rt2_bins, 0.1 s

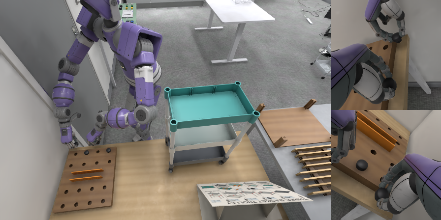R 514 -2 39, 0 0 -100, 64 77 0, 19, tips 15 29 124, 25 63 125, 7 63 125, -10 43 56. L 407 88 40, 0 0 -100, -99 17 0, 19, tips 15 -30 124, 24 -64 125, 5 -63 125, -10 -42 56. Base. Camera 469 766 989, -46 -44 -77, -69 73 0

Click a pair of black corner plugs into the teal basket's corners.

0 128 128 128 128 128 128 244 129 129 128 128 128 128 128 128 128 128 128 128 128 128 128 128 128 128 244 128 128 128 128 128 128 128 128 128 128 128 128 125 125 128
